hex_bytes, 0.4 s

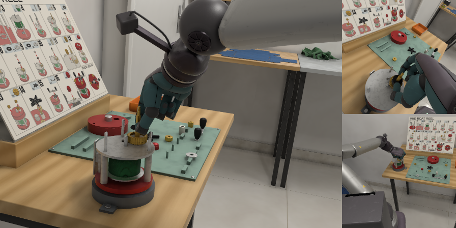R -37 232 644, -31 95 -3, -10 0 100, 10, tips 18 29 107, 18 63 108, 7 44 68, -10 41 61, -21 40 55. Base. Camera 339, 3 29 96, 100 -8 0

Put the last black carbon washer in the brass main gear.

7EA7F9846800800800E058077D28227F684C819800800800800800800800800800800800800
